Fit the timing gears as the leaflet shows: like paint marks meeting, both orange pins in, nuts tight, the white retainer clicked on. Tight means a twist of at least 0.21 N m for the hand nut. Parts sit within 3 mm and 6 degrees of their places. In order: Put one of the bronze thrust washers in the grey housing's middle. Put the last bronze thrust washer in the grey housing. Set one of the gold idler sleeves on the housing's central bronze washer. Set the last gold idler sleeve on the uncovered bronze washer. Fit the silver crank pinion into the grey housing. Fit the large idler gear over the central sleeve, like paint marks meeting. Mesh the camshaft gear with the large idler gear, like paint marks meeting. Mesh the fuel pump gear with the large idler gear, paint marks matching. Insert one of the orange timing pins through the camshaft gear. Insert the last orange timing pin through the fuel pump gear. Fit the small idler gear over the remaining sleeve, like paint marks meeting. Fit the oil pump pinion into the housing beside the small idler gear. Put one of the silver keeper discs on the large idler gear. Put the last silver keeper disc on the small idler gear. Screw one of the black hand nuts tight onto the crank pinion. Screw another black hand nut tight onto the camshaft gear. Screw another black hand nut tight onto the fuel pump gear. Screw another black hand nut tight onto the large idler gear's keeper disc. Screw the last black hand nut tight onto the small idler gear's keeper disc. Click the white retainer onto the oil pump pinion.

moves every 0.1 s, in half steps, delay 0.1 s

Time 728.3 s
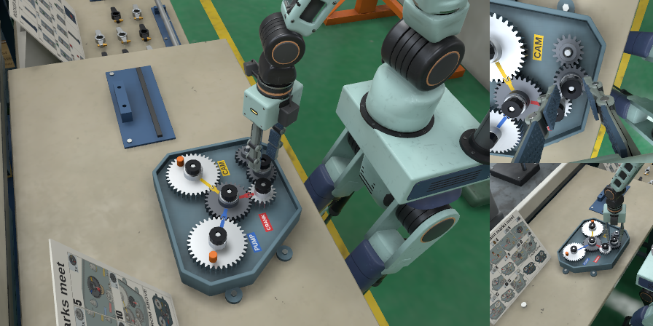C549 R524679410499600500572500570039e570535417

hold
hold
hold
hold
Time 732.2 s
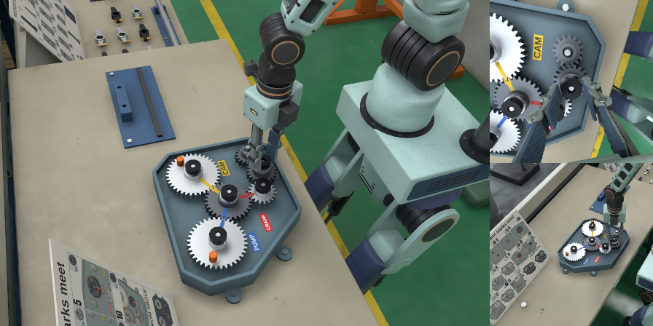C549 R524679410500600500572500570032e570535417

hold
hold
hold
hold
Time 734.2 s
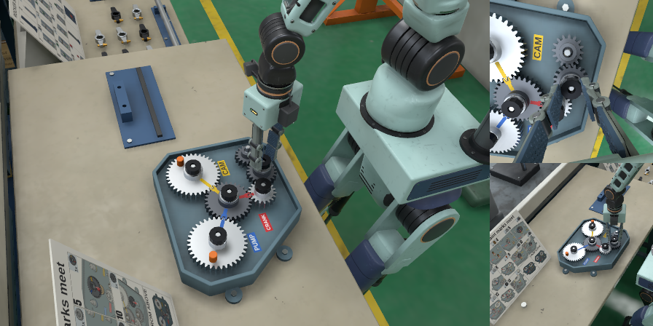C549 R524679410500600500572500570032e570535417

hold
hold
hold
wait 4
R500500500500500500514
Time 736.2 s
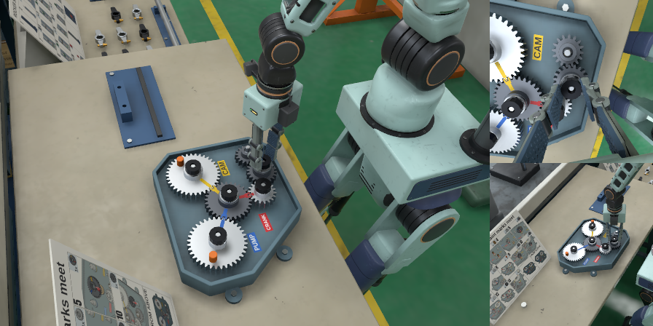C549 R524679410500600500572500570032e570535417

hold
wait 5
R500500500500500500515
R500500500500500500509
hold
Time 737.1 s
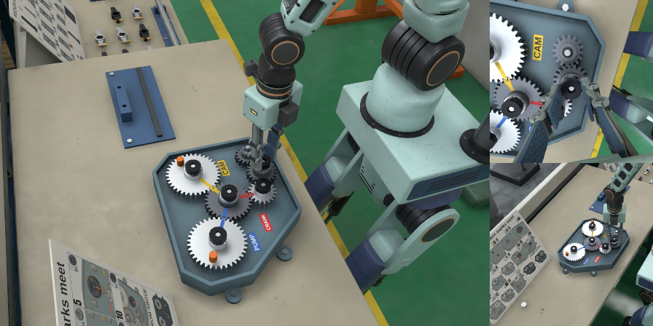C549 R524679410500600500572500570033e570535417

hold
hold
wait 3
R500500500500500500478
hold
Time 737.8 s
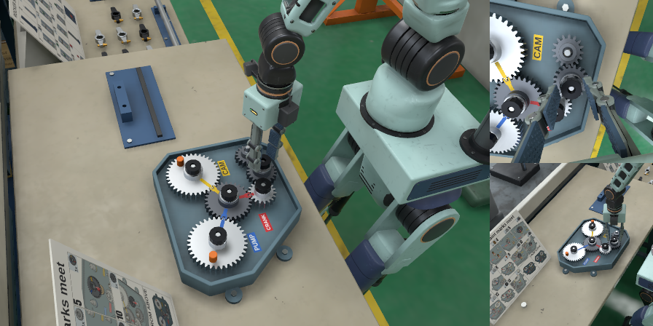C549 R524679410500600500572500570040e570535417

hold
hold
hold
hold
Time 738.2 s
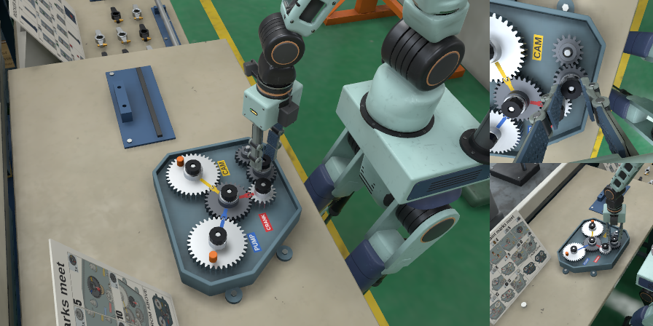C549 R524679410500600500572500570031e570535417

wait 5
R500500500498500501514
R500500500498500501509
R499500498500500500500
hold
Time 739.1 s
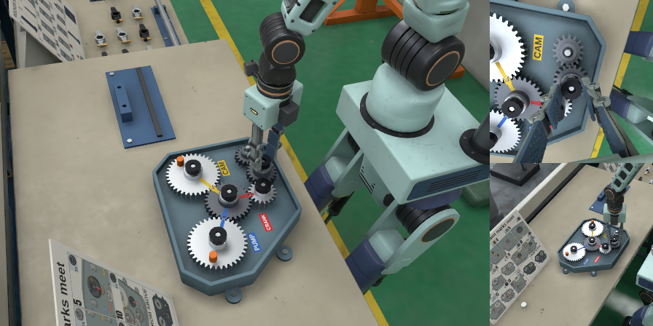C549 R524679410499600500572501570038e570535417

R500500500
hold
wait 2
R500500500500500500478
hold
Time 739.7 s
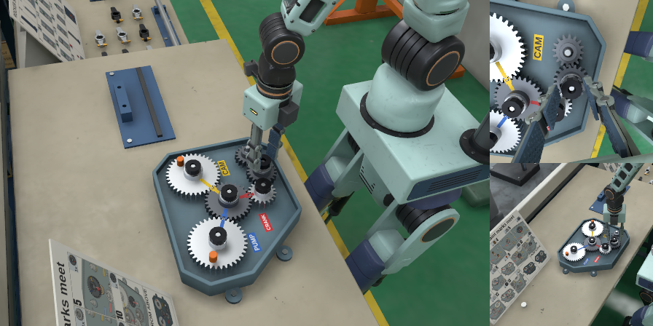C549 R524679410500600500572500570040e570535417

hold
hold
hold
hold
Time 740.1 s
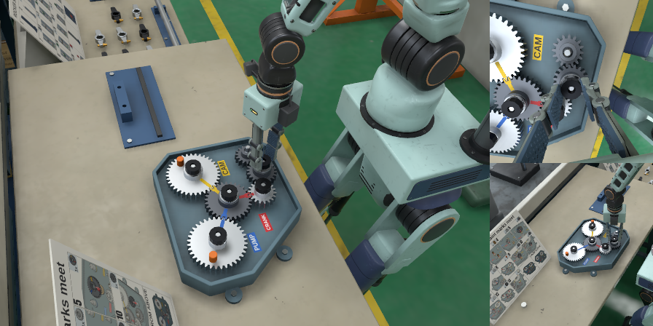C549 R524679410500600500572500570032e570535417

hold
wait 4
R499500498500500500515
R499500498500500500509
hold
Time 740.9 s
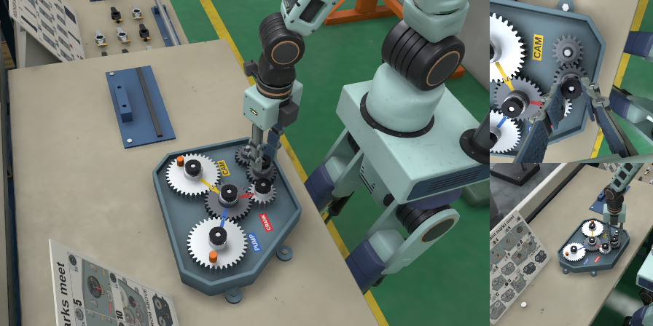C549 R523679410500600500572500570035e570535417

hold
hold
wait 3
R501500502500500500478
hold
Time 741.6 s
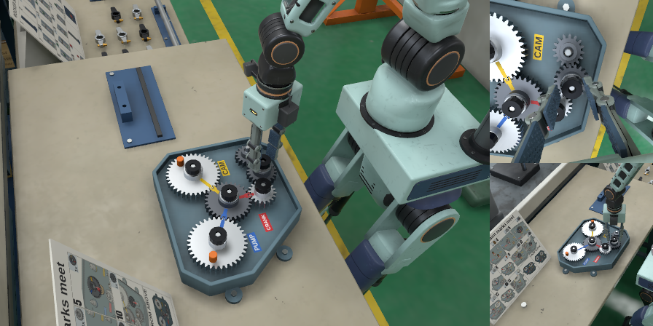C549 R524679410500600500572500570040e569535417

hold
hold
hold
hold
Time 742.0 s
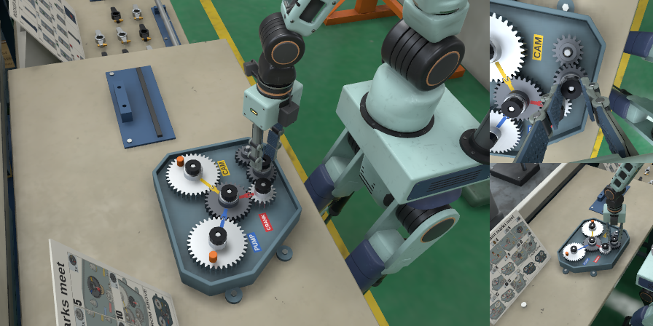C549 R524679410500600500572500570031e570535417

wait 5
R499500498500500500515
R499500498500500500509
hold
hold
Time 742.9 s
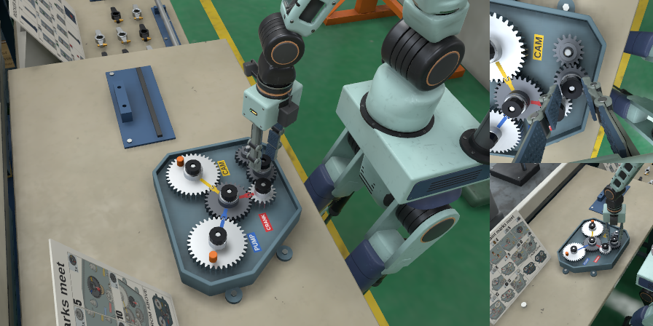C549 R523679410500600500572500570041e569535417

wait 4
R501498502500500500478
hold
R500500500
hold
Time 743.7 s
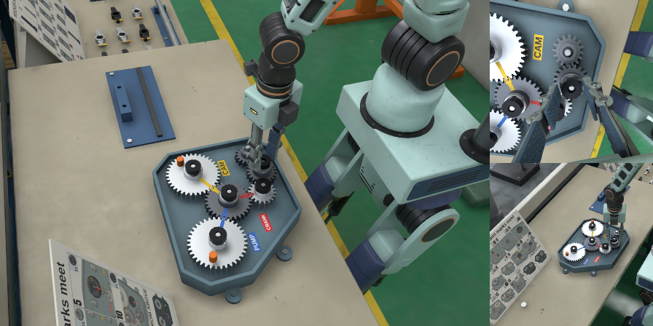C549 R524679410500600500572500570034e570534417

hold
hold
hold
hold
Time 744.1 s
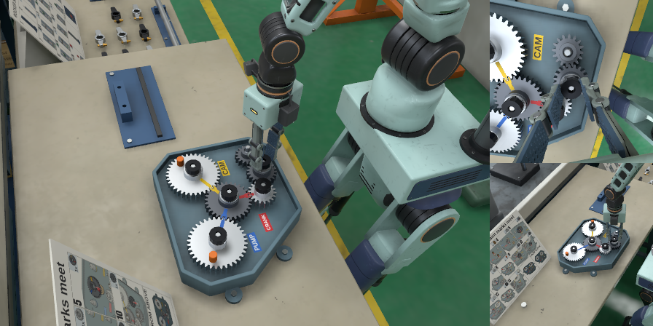C549 R524679410500600500572500570031e570535417

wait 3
R500502500500500500515
R500502500500500500509
hold
hold
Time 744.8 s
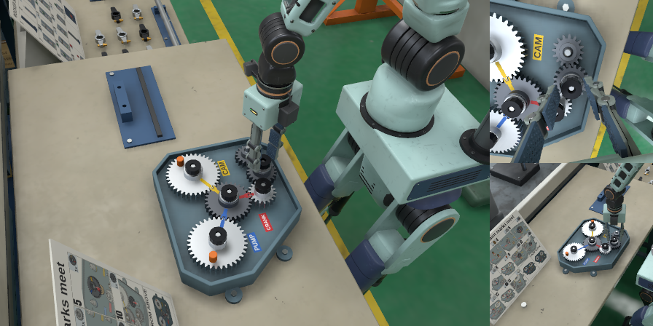C549 R524679410500600500572500570040e570535417

hold
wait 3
R500500500500500500478
hold
hold
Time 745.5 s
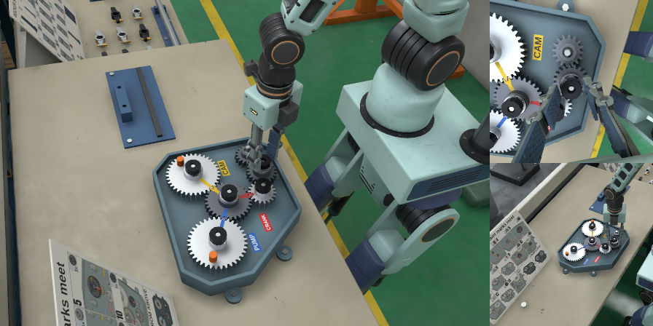C549 R524679410500600500572500570035e570535417

hold
hold
hold
hold
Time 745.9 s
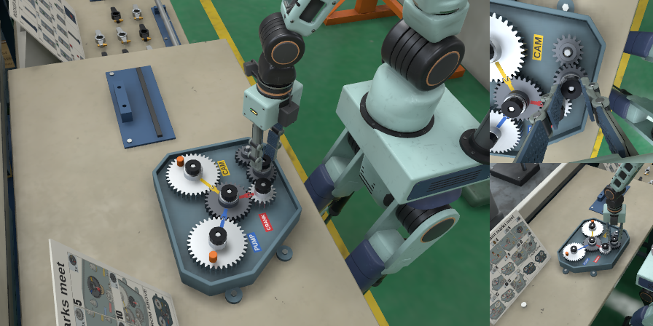C549 R524679410500600500572500570031e570535417

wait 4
R499500498500500500514
R499500498500500500509
hold
hold
hold
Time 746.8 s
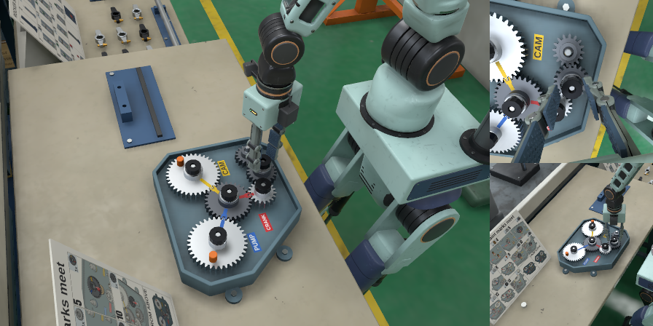C549 R524679410500600500572500570040e569535417

hold
hold
hold
R501500502500500500478
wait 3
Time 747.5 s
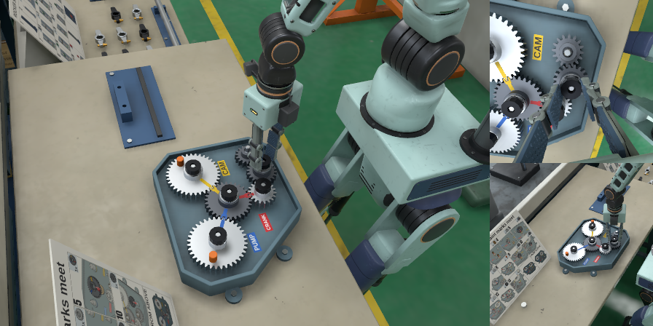C549 R524679410500600500572500570032e570535417

hold
hold
hold
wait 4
R499500498500500500514
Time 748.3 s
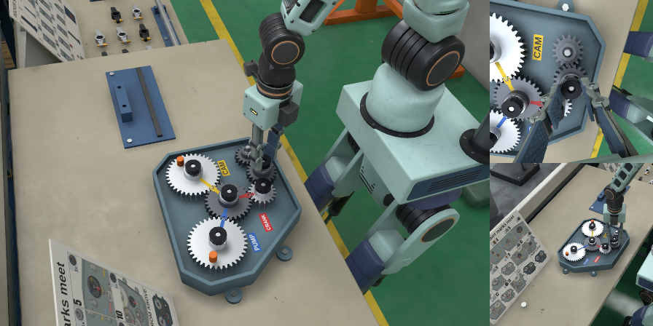C549 R524679410500600500572500570031e570535417

R499500498500500500509
hold
hold
hold
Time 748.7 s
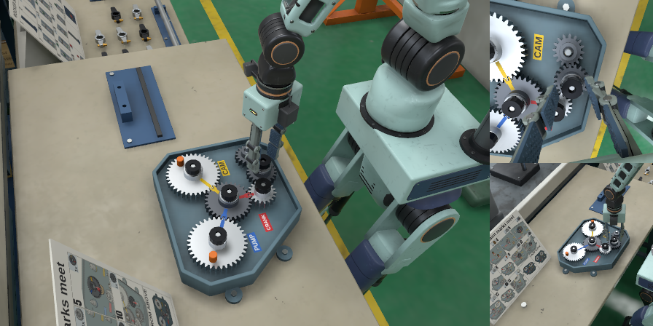C549 R524679410500600500572500570045e569535417

hold
hold
hold
hold
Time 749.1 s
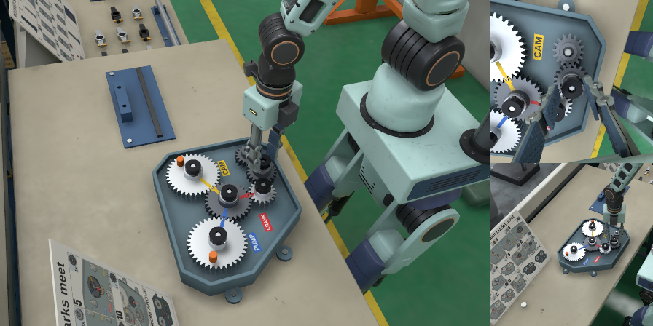C549 R524679410500600500572500570040e569535417

hold
hold
hold
R500500500500500500478
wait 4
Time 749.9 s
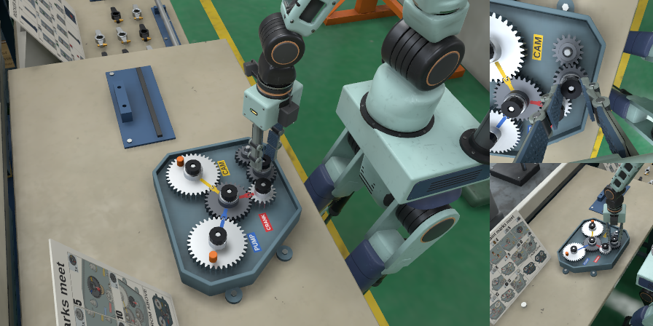C549 R524679410500600500572500570032e570535417

hold
hold
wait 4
R500498500498500501515
R500498500498500501509
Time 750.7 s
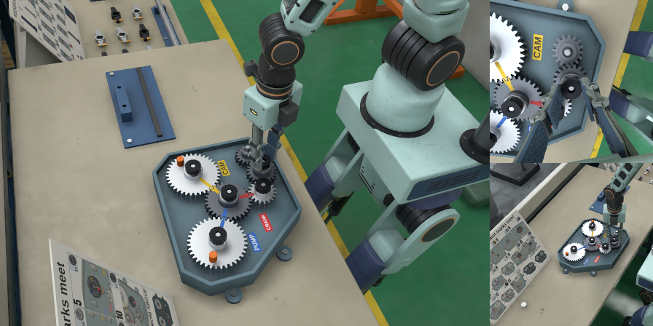C549 R524679410500600500572500570031e569535417

R500500500500500500500
hold
hold
hold
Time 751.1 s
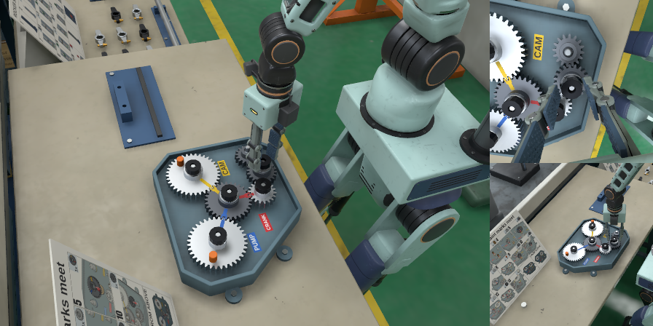C549 R524679410500600500572500570040e570535417

hold
hold
R500500500500500500478
hold
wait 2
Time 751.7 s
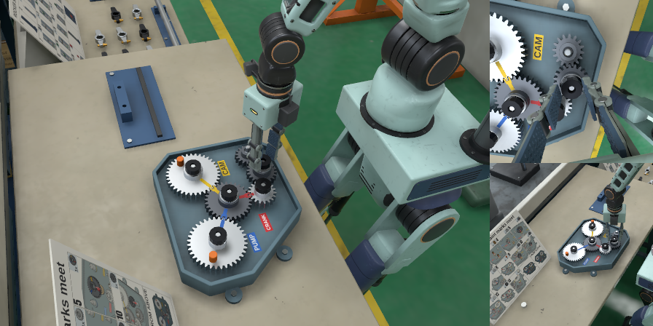C549 R524679410500600500572500570032e570535417

hold
hold
hold
hold
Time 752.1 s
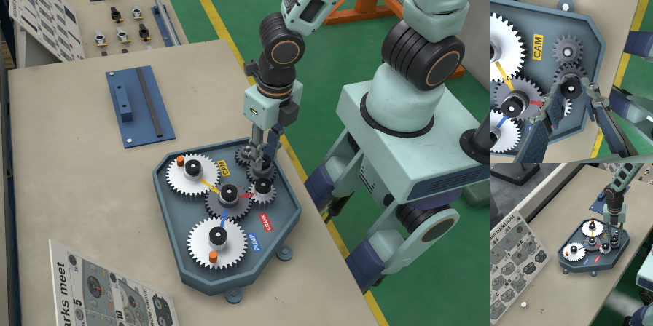C549 R524679410500600500572500570031e570535417

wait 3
R500500500500500500515
R500500500500500500509
hold
hold
R500500500
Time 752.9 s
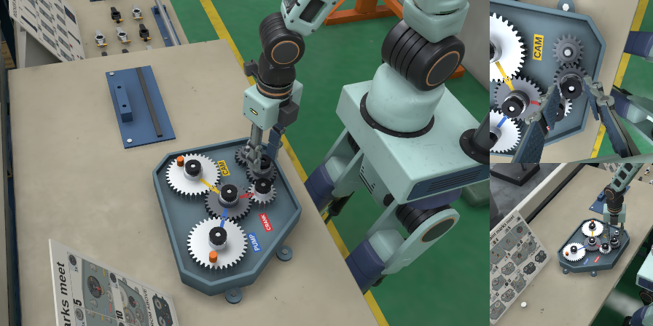C549 R524679410500600500572500570040e570535417

hold
hold
hold
R500500500500500500478
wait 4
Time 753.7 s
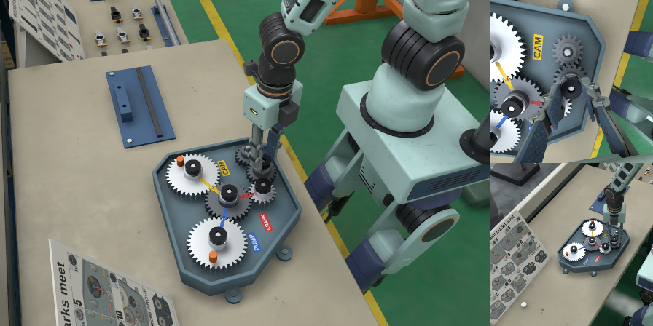C549 R524679410500600500572500570032e570535417

hold
hold
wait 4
R499500498500500500515
R499500498500500500509
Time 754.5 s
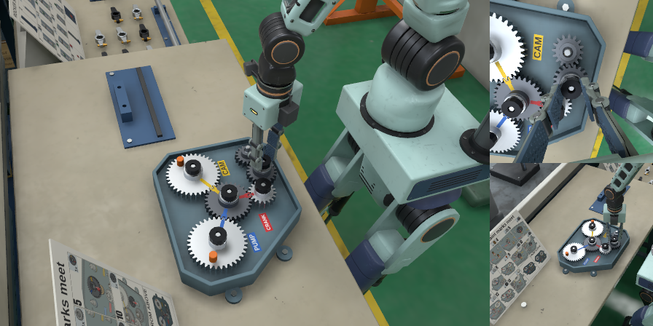C549 R524679410500600500572500570031e570535417

hold
hold
R501500502
hold
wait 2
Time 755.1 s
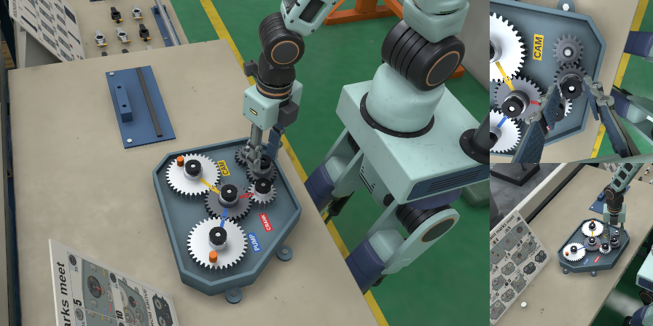C549 R524679410500600500572500570040e570535417

R500500500500500500478
hold
hold
hold
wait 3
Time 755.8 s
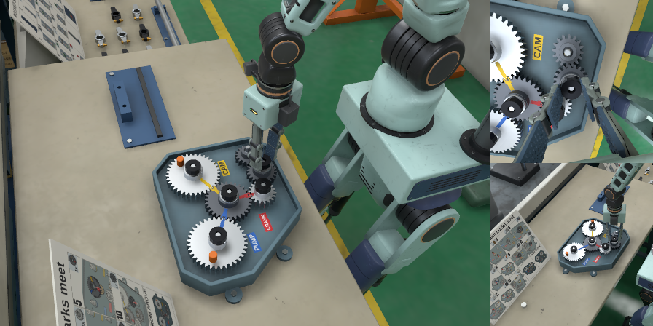C549 R524679410500600500572500570032e570535417

hold
hold
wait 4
R499500498500500500514
R499500498500500500509
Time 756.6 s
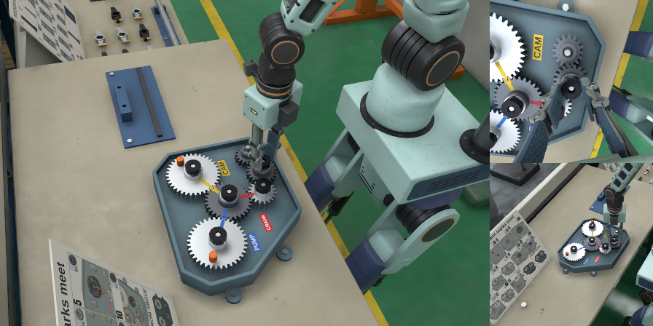C549 R524679410500600500572500570031e570535417

hold
hold
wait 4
R501500502500500500478
hold
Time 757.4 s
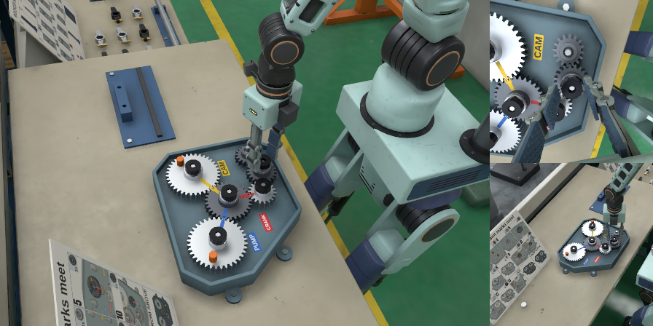C549 R524679410500600500572500570040e569535417

R500500500
hold
hold
hold
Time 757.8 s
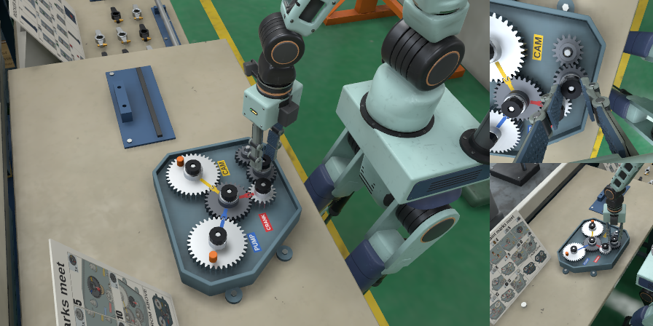C549 R524679410500600500572500570032e570535417

hold
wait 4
R500500500500500500514
R500500500500500500509
hold
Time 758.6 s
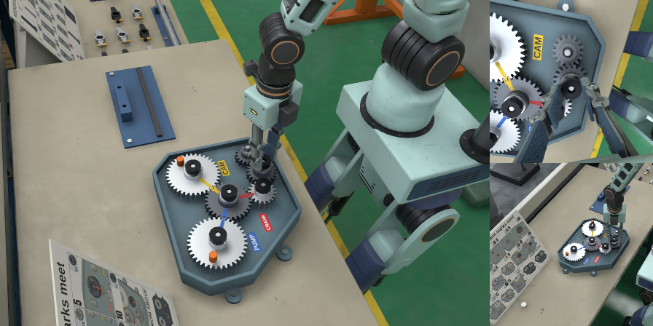C549 R524679410500600500572500570034e570535417

R500500500
hold
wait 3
R500500500500500500478
hold
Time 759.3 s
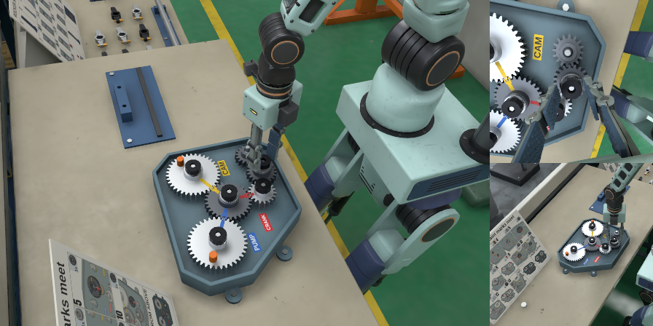C549 R524679410500600500572500570040e570535417

hold
hold
hold
hold
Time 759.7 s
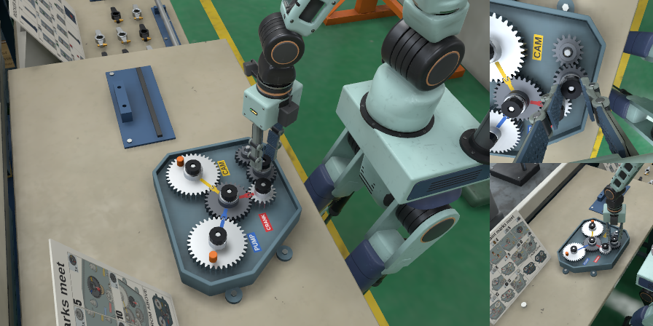C549 R524679410500600500572500570031e570535417

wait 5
R500500500500500500515
R500500500500500500509
hold
hold
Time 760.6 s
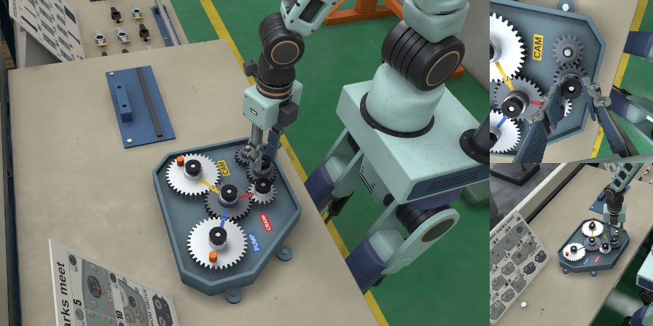C549 R524679410500600500572500570039e570535417

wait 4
R500500500500500500478
hold
hold
hold
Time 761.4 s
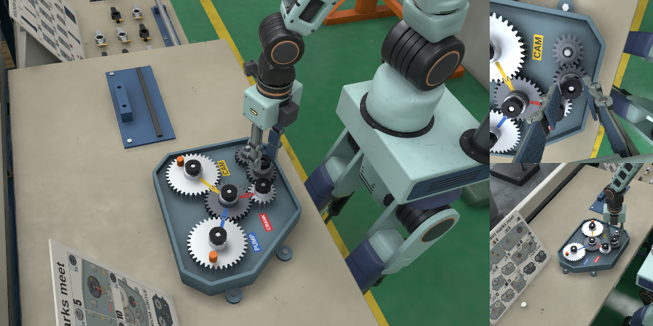C549 R524679410500600500572500570033e570535417

hold
hold
hold
hold
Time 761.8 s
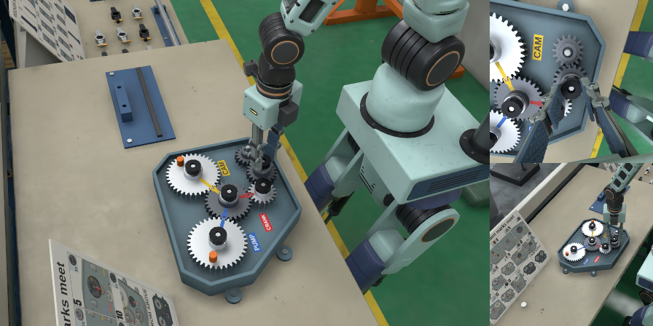C549 R524679410500600500572500570031e570535417

hold
hold
hold
R500500500500500500514
R500500500500500500509
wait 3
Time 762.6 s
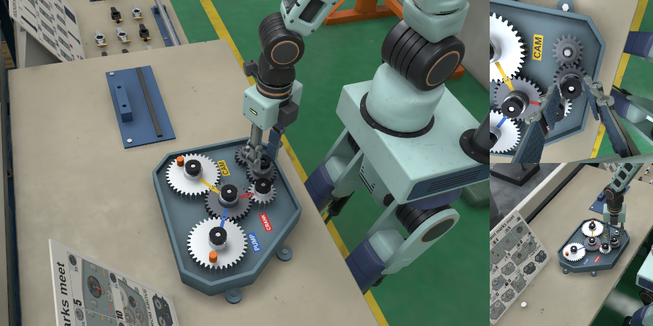C549 R524679410500600500572500570040e570535417

hold
hold
hold
R500500500500500500478
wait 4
